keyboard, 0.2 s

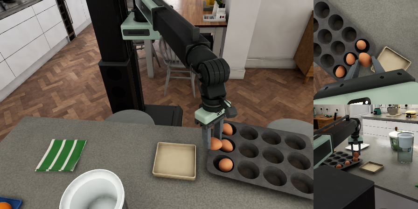R 153 548 434, 8 99 -11, -81 0 -59, 42. Camera 1571, -4 65 76, 100 7 0

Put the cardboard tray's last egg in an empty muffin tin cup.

> d39 f1 w22 i1 j1 x3
